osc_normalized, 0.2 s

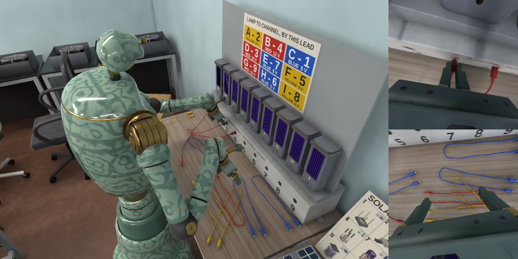R 358 -273 153, 38 1 -93, 0 -100 -1, 110. L 610 103 84, 49 -8 -87, -17 -99 0, 11. Base. Camera -108 -829 981, 38 68 -63, 85 -53 -6

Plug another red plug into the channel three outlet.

[0.000, 0.000, 0.000, 0.000, 0.000, 0.000, -1.00, 0.033, -0.005, -0.001, 0.000, 0.000, 0.000, 1.00, 0.000, 0.000, 0.000]
